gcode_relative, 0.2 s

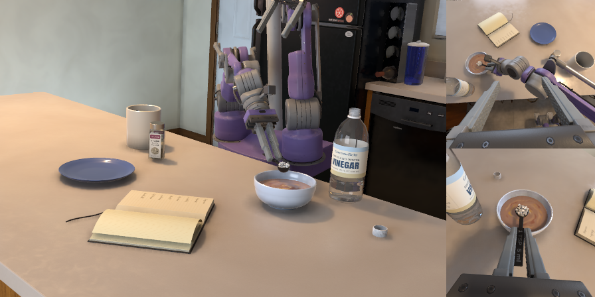R 498 513 96, 31 70 -64, 91 -41 0, 14. L 332 341 393, 59 -4 -81, 2 -100 6, 80. Camera 1632 1443 517, -69 -67 -27, -71 70 5

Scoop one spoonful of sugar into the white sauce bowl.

T1 G91 G1 X1.0 Y-0.5 Z0.0 A-2.1 B-2.9 C1.2 S0.0
